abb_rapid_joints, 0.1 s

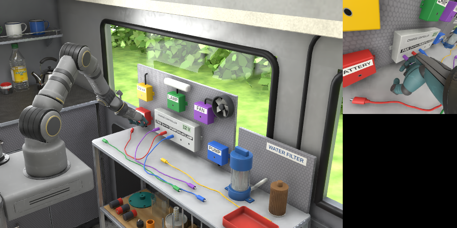R joints -26 43 9 98 100 -40 -11, 555 210 69, 42 33 -85, 51 -86 -8, 13, tips 14 21 91, 14 58 92, 5 37 62. Torso joints 579. Base. Camera -295 -1134 747, 57 74 -37, 79 -61 -1
MoveAbsJ [-26.2,42.8,8.7,98.4,99.7,-39.6,-11.3], vmax, fine, tool0;
g_MoveTo 13.3;
Set_thumb [13.7,21.3,90.6];
Set_index [14.4,57.6,91.5];
Set_middle [5.4,36.8,61.9];
Set_torso [578.8];
Set_base [0.0,0.0,0.0];

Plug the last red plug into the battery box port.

MoveAbsJ [-32.1,46.9,6.5,98.4,84.7,-35.6,-3.8], vmax, fine, tool0;
g_MoveTo 13.6;
Set_thumb [13.8,21.4,90.6];
Set_index [14.1,58.6,91.8];
Set_middle [5.4,36.6,61.4];
Set_base [-0.1,0.0,0.0];
